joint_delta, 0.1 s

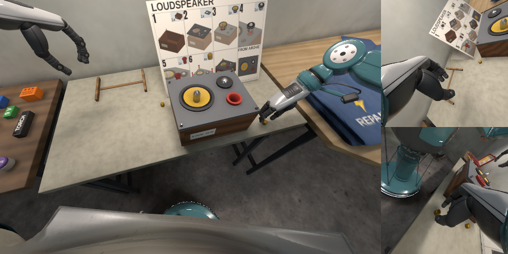R joints 97 57 -89 94 121 -75 -80, 489 -243 30, 0 0 -100, -34 94 0, 15, tips 15 26 124, 15 68 125, 6 43 74. L joints 101 79 -59 122 89 -79 24, 485 319 214, 0 0 -100, -94 34 0, 35, tips 15 -22 125, 21 -72 125, 4 -72 125. Torso joints 169. Base. Camera 199 5 424, 51 4 -86, 8 -100 0

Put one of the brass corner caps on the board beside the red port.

R487499498499493510493494t500503500i500495500m500500500 L500500500500500500500501t500501500i500500500m500500500 B500500500
